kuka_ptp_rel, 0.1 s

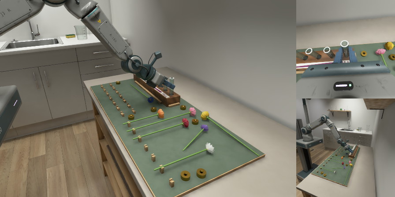R joints -12 57 -7 89 -7 -21 12, 805 91 921, 81 10 -57, 12 -99 0, 19. Torso joints 587. Base. Camera 440 -679 1273, 28 85 -44, 95 -33 -2

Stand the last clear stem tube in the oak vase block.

PTP_REL {A1 -0.34, A2 0.71, A3 -0.53, A4 -0.26, A5 -0.31, A6 -0.45, A7 0.77}
GRIP(12.6)
SET_torso({t1 -1.3})
